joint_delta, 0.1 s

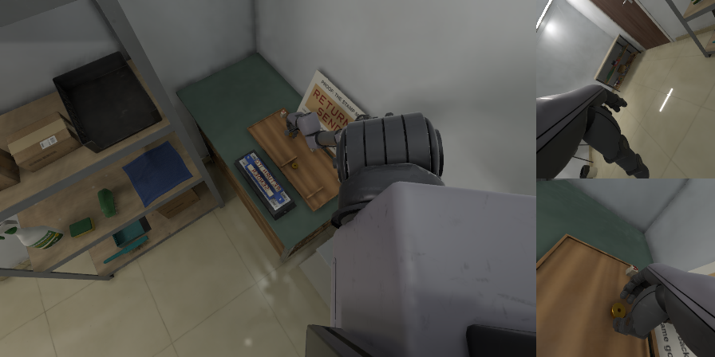R joints -24 39 44 -13 -12 100, 138 -722 816, 0 -1 -100, 38 -93 1, 34, tips 15 22 125, 23 72 125, 5 71 125, -11 40 67, -27 37 60. L joints -34 4 123 146 57 -149, 276 281 933, -1 34 -94, -92 -37 -13, 96, tips 15 12 123, 26 -105 124, 5 -106 125, -16 -106 122, -40 -102 103. Torso joints 661. Base. Head -83 66. Camera 167 -59 1751, 5 -40 -91, -99 -12 0

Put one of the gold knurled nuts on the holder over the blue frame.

R545486421438543533493t500506500i500496500m500495500r500500500l500500500 Lt500500500r500500500 B500500500
